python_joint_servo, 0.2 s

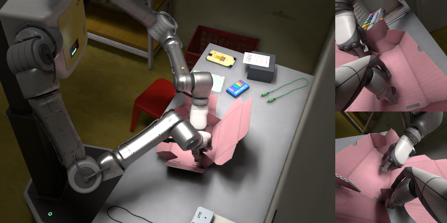R joints 25 31 -32 105 49 -71 -36, 611 -159 900, 21 -12 -97, 26 96 -6, 0, tips 18 43 122, 19 59 123, 7 49 68, -11 46 61. L joints 44 23 -61 93 56 -65 -14, 565 -28 860, -2 15 -99, -16 98 16, 16, tips 16 -28 122, 18 -73 123, 7 -47 80, -11 -44 71. Torso joints 850. Base. Camera 620 -1074 2152, -10 66 -74, 98 19 3
right.servo_j([0.436, 0.544, -0.556, 1.835, 0.854, -1.247, -0.626])
right.gripper.move(0.000)
right.move_thumb(0.018, 0.043, 0.122)
right.move_index(0.019, 0.059, 0.123)
right.move_middle(0.007, 0.049, 0.068)
right.move_ring(-0.011, 0.046, 0.061)
left.servo_j([0.771, 0.395, -1.069, 1.620, 0.970, -1.131, -0.242])
left.gripper.move(0.016)
left.move_thumb(0.016, -0.028, 0.122)
left.move_index(0.018, -0.073, 0.123)
left.move_middle(0.007, -0.047, 0.080)
left.move_ring(-0.011, -0.044, 0.071)
torso.move(0.850)
base.move(0.000, 0.000, 0.000)

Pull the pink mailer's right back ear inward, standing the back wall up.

right.servo_j([0.375, 0.499, -0.555, 1.864, 0.700, -1.211, -0.502])
right.move_thumb(0.020, 0.053, 0.118)
right.move_index(0.021, 0.050, 0.119)
right.move_middle(0.007, 0.048, 0.068)
right.move_ring(-0.011, 0.047, 0.061)
left.servo_j([0.770, 0.388, -1.080, 1.596, 0.963, -1.131, -0.247])
left.gripper.move(0.023)
left.move_index(0.015, -0.088, 0.128)
torso.move(0.849)
